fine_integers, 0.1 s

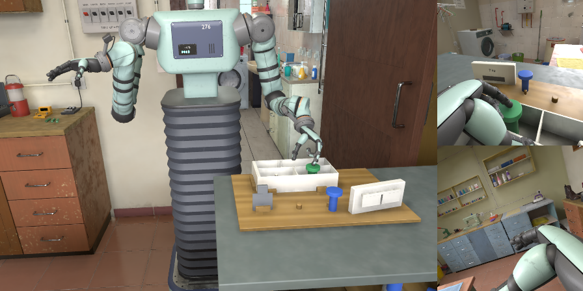R 371 -384 1224, 87 -35 -36, -35 -93 5, 81, tips 13 -10 103, 18 89 104, 3 90 105. L 429 317 951, 47 -46 -75, -70 -71 0, 35, tips 13 -6 105, 14 -72 106, 5 -36 62. Base. Camera 1344 40 1357, -94 2 -35, 3 100 -4
37074,-38362,122423,23789,-3950,16108,8060,1258,-1033,10330,1784,8897,10428,337,8961,10529,42921,31659,95118,25149,-10279,9435,3516,1315,-646,10457,1371,-7206,10553,524,-3638,6218,0,0,0

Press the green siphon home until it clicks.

36969,-38361,122451,23796,-3946,16090,8060,1258,-1031,10331,1784,8896,10429,337,8961,10529,42753,31616,93830,25136,-10258,9367,3494,1331,-577,10455,1273,-7188,10551,526,-3642,6169,2,-5,-1
